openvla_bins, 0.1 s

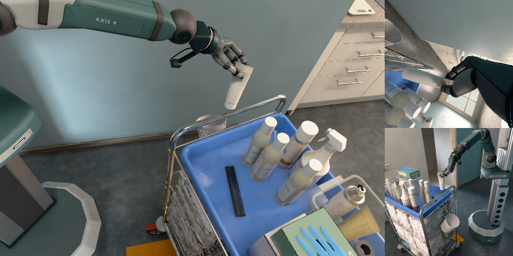R 135 -156 813, 65 68 33, 34 -66 67, 7, tips 15 35 124, 21 57 126, 4 56 125. Camera 1798, 11 -57 -82

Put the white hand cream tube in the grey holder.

127 120 144 127 124 122 0 128 128 128 128 128 128 128 128 128
